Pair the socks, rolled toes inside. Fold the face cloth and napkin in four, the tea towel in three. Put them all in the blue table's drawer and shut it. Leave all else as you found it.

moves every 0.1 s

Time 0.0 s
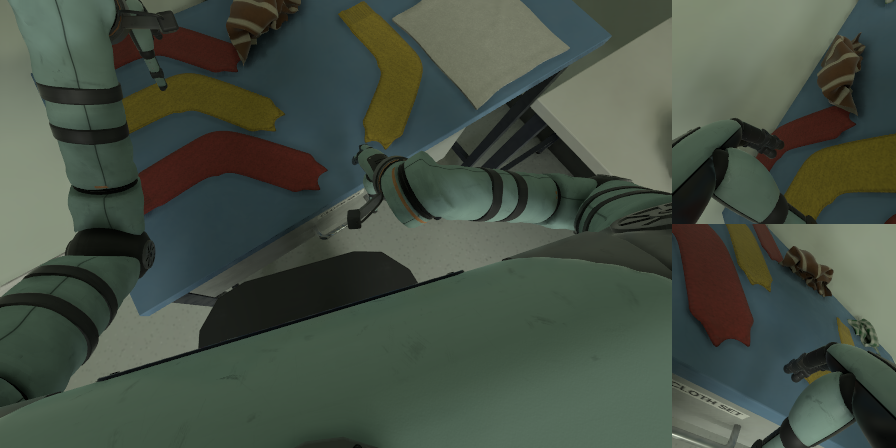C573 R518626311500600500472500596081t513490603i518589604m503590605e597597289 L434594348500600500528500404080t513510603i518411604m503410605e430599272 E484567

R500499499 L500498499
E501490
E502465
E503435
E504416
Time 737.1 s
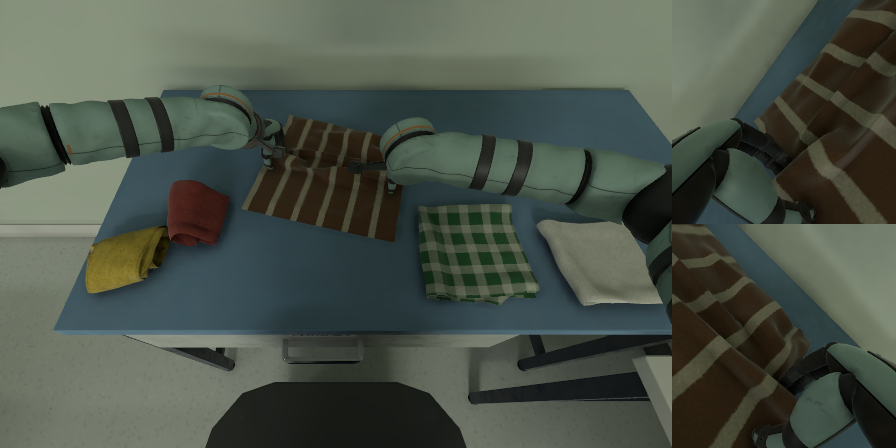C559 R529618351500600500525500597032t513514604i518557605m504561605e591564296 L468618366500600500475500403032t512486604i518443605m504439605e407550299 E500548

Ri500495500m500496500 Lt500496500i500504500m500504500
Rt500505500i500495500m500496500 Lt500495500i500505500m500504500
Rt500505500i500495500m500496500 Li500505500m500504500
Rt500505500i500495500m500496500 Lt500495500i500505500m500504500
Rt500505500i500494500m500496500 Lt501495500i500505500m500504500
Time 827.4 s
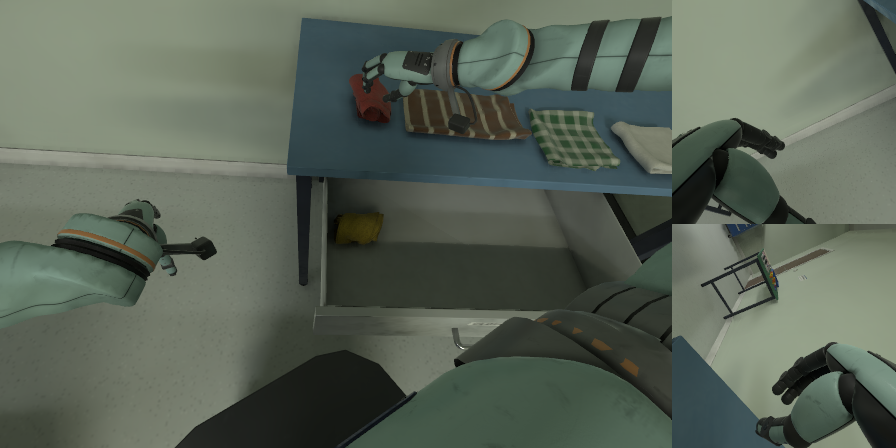C559 R528579372476585548410463522024t513521605i517557605m503558605e609521302 L444606305496600508548509413080t513511603i518412605m503411606e390559248 E470550

R531459549524516504500e510510496
R537462548522519502500e510515497
R542469545519521499500e507517500
R544477539514522495500e505517502
R543487534509522493500e502520506
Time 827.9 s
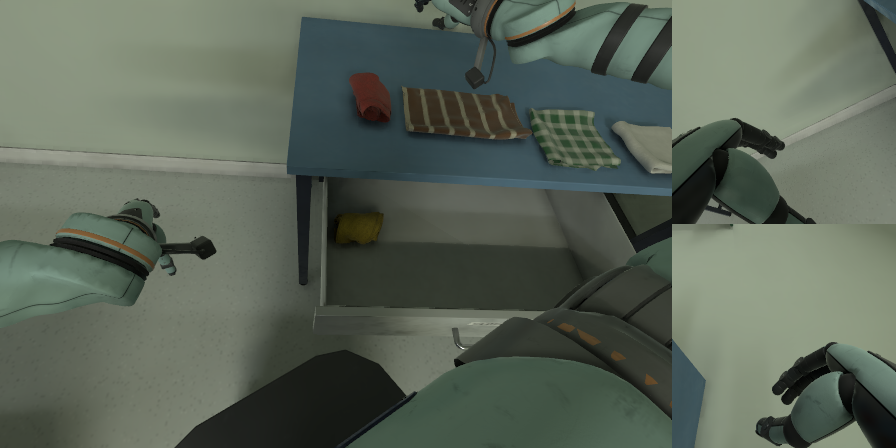C559 R550560400500560580420452536024t513521605i517557605m503558605e613528300 L444606304496600508548509413080t513511603i518412605m503411606e389558248 E470550

R537496528503520491500e499521509
R528506522498516489500e495521513
R516514516493511487500e491521517
R505517511488506486500e488518519
R497519508483503488500e484518521
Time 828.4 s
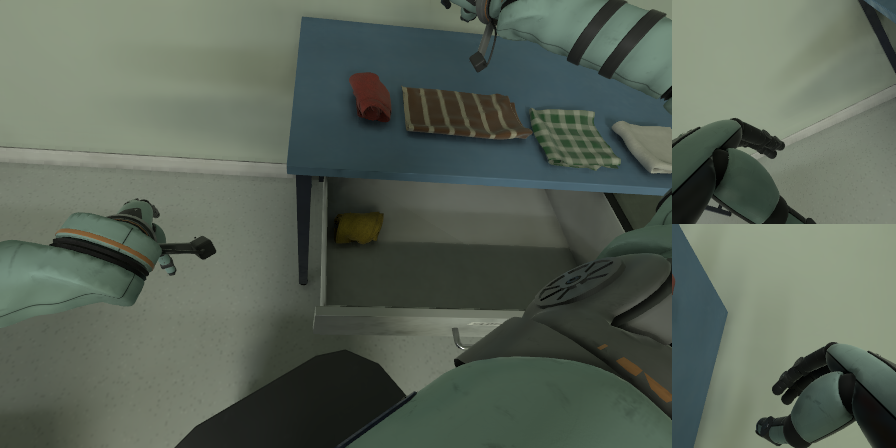C559 R564566412532562571423473558024t513521605i517557605m503558605e610538307 L444606304496600508548509413080t513511603i518412605m503411606e389559248 E470550

R493520506478501494500e480520523
R490523503475498499500e477522524
R485525499474493500500e474523523
R478528495475487501500
R471525492477482503500
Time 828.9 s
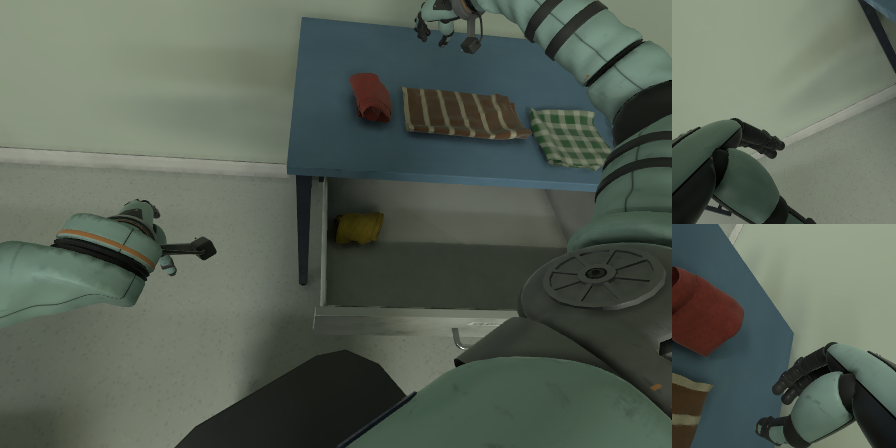C559 R557581413531586540416504555024t513521605i517557605m503558605e598549320 L444606304496600508548509413080t513511603i518412605m503411606e390559248 E470550

R466519489481478504500
R463513488486476505500
R465507488490477506500e471507515
R469503488493480506500e476503512
R475500490495484506500e479503510
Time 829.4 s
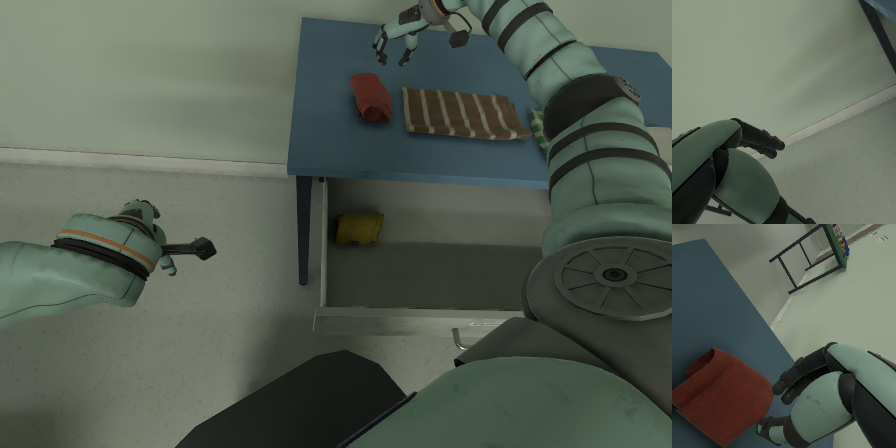C559 R539589407510596526402506517024t513521605i517557605m503558605e583554328 L444606304496600508548509413080t513511603i518412605m503411606e390559248 E470550

R481498492497488505500e482503508
R488497495499492503500e488501505
R495497497
R499499498
hold
